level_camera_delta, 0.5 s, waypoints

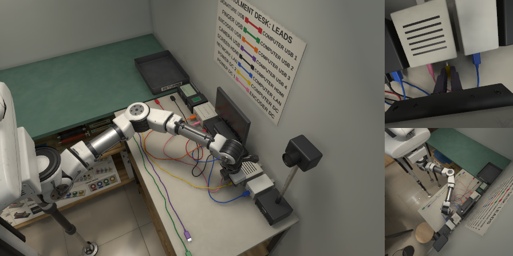R 168 944 548, 16 98 8, 45 0 -90, 10. Base. Camera 976, 0 75 66, 100 -1 0

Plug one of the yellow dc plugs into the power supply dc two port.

R515500506500500500490 B500500500
